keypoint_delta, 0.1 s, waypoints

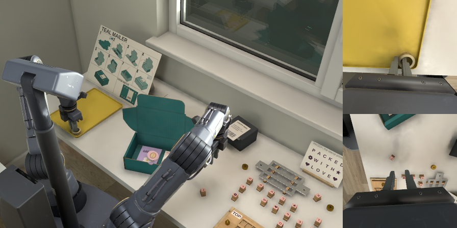R 156 1160 1056, 0 100 0, 57 0 82, 26. L -449 1323 1389, 0 100 0, 73 0 -69, 9. Base. Camera 1343, 0 66 75, 100 0 0

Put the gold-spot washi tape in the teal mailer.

R500500500499500501500500500 L500500500497500504503500497 B500501499
